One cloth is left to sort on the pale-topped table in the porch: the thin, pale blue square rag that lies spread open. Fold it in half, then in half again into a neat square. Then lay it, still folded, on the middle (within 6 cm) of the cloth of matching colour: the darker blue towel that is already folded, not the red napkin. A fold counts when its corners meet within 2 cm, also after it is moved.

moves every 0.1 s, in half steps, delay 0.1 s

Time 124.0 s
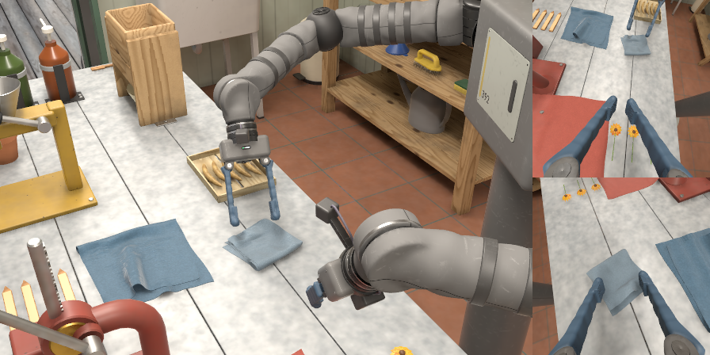C533 R490697507517580442405498470068e531634609 L518672427473579555590500544018e617627374

R494506515501448502500
R493506516501448502500
R494508515501448502500
R494512515501450502500
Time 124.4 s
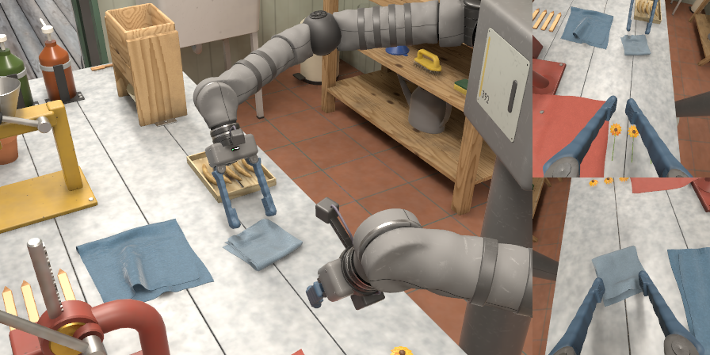C533 R489698510532580450417498444068e528633599 L518672427473579555590500544018e617627374

R495528512501456502500
R494542510501464502500
R497550506503476501500
R497546504
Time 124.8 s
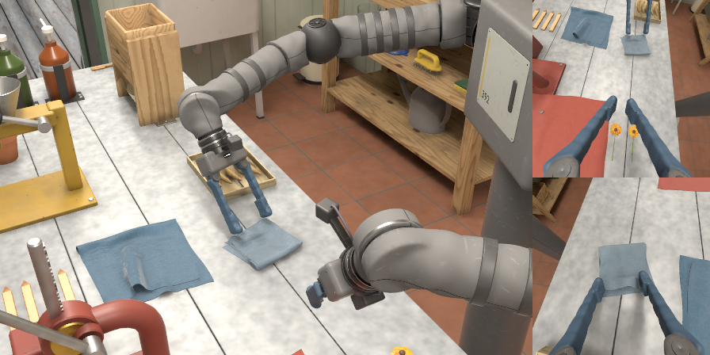C533 R488704512541581458431498428068e528634587 L518672427473579555590500544018e617627374

R500530500
R500516500
R500508500500500500500
hold
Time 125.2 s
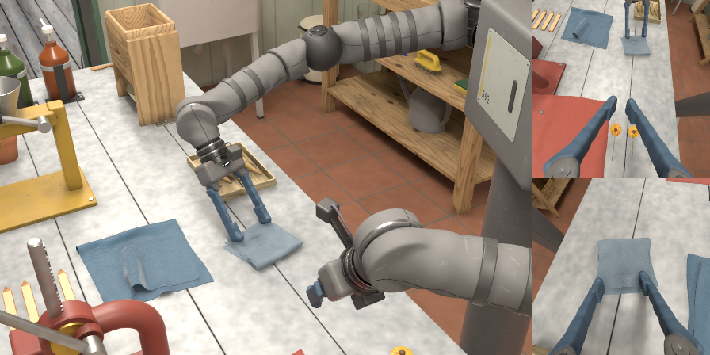C533 R488707512542581459432498426068e528635584 L518672427473579555590500544018e617627374

hold
hold
R500508500500500500514
hold
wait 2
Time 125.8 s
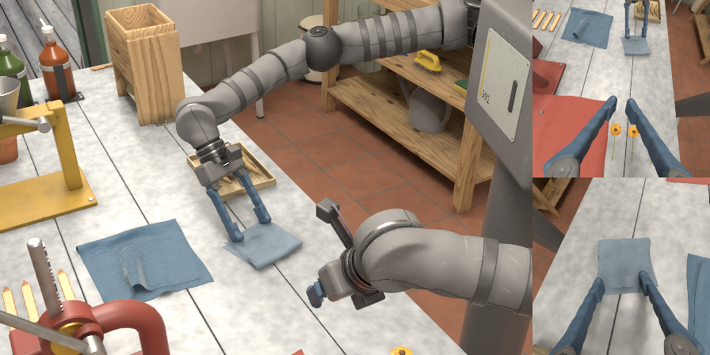C533 R488707512543581459432498426074e528635583 L518672427473579555590500544018e617627374

hold
hold
L500500500
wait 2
R501492502
R503476501
R506458494
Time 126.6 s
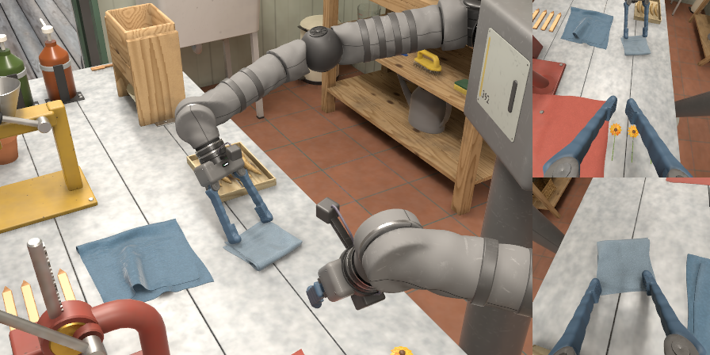C533 R488706512543581459433498426082e528635584 L518672427473579555590500544018e617627374

R510446490
R509458491
hold
R502490499
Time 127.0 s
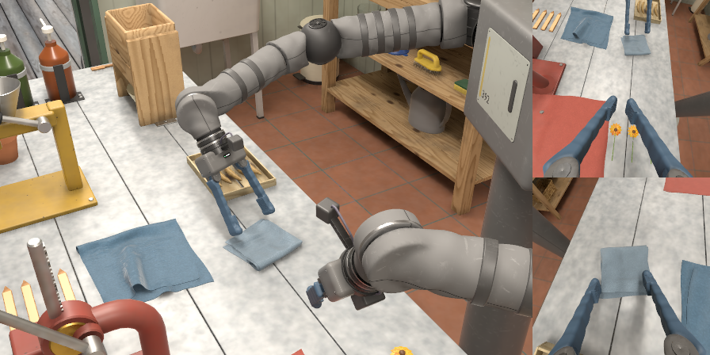C533 R489699510542581459432498426082e527631586 L518672427473579555590500544018e617627374

R502496499500500500500
hold
R500500500
R503500494500508500460
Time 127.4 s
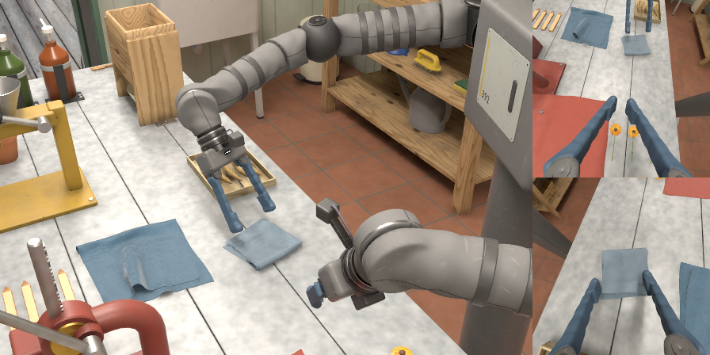C533 R489699510542581459432498426082e527631587 L518672427473579555590500544018e617627374

R509500483498524501460
R518500474497538499460
R520498470496546500500
R521496468495550498500
